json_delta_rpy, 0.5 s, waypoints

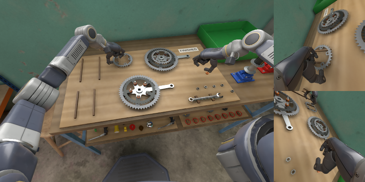R 511 -411 66, 2 -2 -100, 80 60 0, 15, tips 17 26 106, 17 68 108, 6 43 74, -10 40 66, -21 39 60. L 671 23 31, 0 0 -100, -57 82 0, 29, tips 16 -16 107, 16 -77 107, 6 -44 74, -9 -40 66, -21 -39 59. Base. Camera 104 -12 542, 55 -8 -83, -15 -99 0

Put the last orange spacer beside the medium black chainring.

{"right": {"position": {"x": 7.0, "y": -64.9, "z": -32.5}, "rotation": {"roll": 1.0, "pitch": 1.2, "yaw": -2.2}, "grip": 0.15, "thumb": {"thumb_x": -0.1, "thumb_y": 0.0, "thumb_z": 0.0}, "index": {"index_x": -0.3, "index_y": -0.1, "index_z": -0.1}, "middle": {"middle_x": 0.0, "middle_y": 0.1, "middle_z": -0.3}, "ring": {"ring_x": 0.0, "ring_y": -0.1, "ring_z": 0.0}, "little": {"little_x": -0.6, "little_y": 0.0, "little_z": -0.7}}, "left": {"position": {"x": 0.0, "y": 0.7, "z": -0.6}, "thumb": {"thumb_x": -0.8, "thumb_y": -0.3, "thumb_z": -0.1}, "index": {"index_x": -0.3, "index_y": 0.0, "index_z": 0.0}, "middle": {"middle_x": 0.0, "middle_y": -0.1, "middle_z": -0.7}, "ring": {"ring_x": -0.1, "ring_y": -0.1, "ring_z": -0.8}, "little": {"little_x": -0.6, "little_y": -0.3, "little_z": -0.5}}, "base": {"forward": -0.1, "left": -0.2, "turn_left": 0.0}}
